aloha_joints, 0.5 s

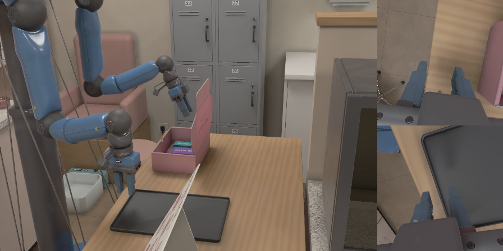R joints 22 -2 111 0 -110 -106, 394 -338 63, 0 1 -100, 100 -9 0, 27. L joints 8 -9 122 4 -89 -8, 455 252 103, 41 -1 -91, -2 -100 0, 40. Torso joints 796. Base. Camera 857 -1396 730, -22 90 -38, 97 22 -3
[0.133, -0.156, 2.130, 0.063, -1.559, -0.142, 0.42, 0.376, -0.030, 1.938, 0.009, -1.913, -1.856, 0.29, 0.796, 0.000, 0.000, 0.000]

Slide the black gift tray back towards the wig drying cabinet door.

[0.133, -0.156, 2.130, 0.062, -1.559, -0.142, 0.42, 0.425, -0.033, 1.923, 0.002, -1.889, -2.001, 0.29, 0.796, 0.000, 0.000, 0.000]
